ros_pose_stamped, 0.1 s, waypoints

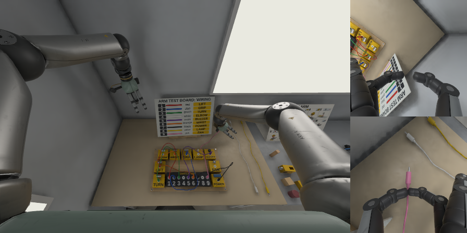R 659 -360 48, 28 -38 -88, -65 -75 11, 0, tips 0 -10 129, 23 98 134, 0 5 132, -23 98 134. L 658 239 340, 0 -1 -100, 82 57 0, 16, tips 0 18 129, 23 -103 129, 0 -16 131, -23 -103 129. Base. Head 0 49. Camera 135 0 801, 66 0 -75, 0 -100 0
right_pose: {position: {x: 0.6586, y: -0.3600, z: 0.0480}, orientation: {x: 0.913, y: -0.327, z: 0.203, w: 0.133}}
right_gripper: {position: 0.0000}
right_thumb: {thumb_x: 0.0000, thumb_y: -0.0100, thumb_z: 0.1295}
right_index: {index_x: 0.0230, index_y: 0.0976, index_z: 0.1336}
right_middle: {middle_x: 0.0000, middle_y: 0.0046, middle_z: 0.1315}
right_ring: {ring_x: -0.0230, ring_y: 0.0976, ring_z: 0.1337}
left_pose: {position: {x: 0.6584, y: 0.2388, z: 0.3404}, orientation: {x: 0.463, y: 0.886, z: -0.002, w: 0.003}}
left_gripper: {position: 0.0165}
left_thumb: {thumb_x: 0.0000, thumb_y: 0.0178, thumb_z: 0.1288}
left_index: {index_x: 0.0230, index_y: -0.1028, index_z: 0.1291}
left_middle: {middle_x: 0.0000, middle_y: -0.0163, middle_z: 0.1309}
left_ring: {ring_x: -0.0230, ring_y: -0.1029, ring_z: 0.1290}
base: {forward: 0.0000, left: 0.0000, turn_left: 0.000}
head: {pan: 0.001, tilt: 0.851}

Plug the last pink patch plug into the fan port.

right_pose: {position: {x: 0.6513, y: -0.3542, z: 0.0674}, orientation: {x: 0.913, y: -0.328, z: 0.202, w: 0.133}}
right_gripper: {position: 0.0002}
right_thumb: {thumb_x: 0.0000, thumb_y: 0.0020, thumb_z: 0.1215}
right_index: {index_x: 0.0230, index_y: 0.0877, index_z: 0.1402}
right_middle: {middle_x: 0.0000, middle_y: -0.0133, middle_z: 0.1186}
right_ring: {ring_x: -0.0230, ring_y: 0.0877, ring_z: 0.1403}
left_pose: {position: {x: 0.6582, y: 0.2388, z: 0.3403}, orientation: {x: 0.459, y: 0.889, z: -0.002, w: 0.005}}
left_gripper: {position: 0.0170}
left_thumb: {thumb_x: 0.0000, thumb_y: 0.0184, thumb_z: 0.1287}
left_index: {index_x: 0.0230, index_y: -0.1026, index_z: 0.1293}
left_middle: {middle_x: 0.0000, middle_y: -0.0173, middle_z: 0.1303}
left_ring: {ring_x: -0.0230, ring_y: -0.1037, ring_z: 0.1282}
base: {forward: 0.0000, left: 0.0001, turn_left: 0.000}
head: {pan: 0.004, tilt: 0.851}
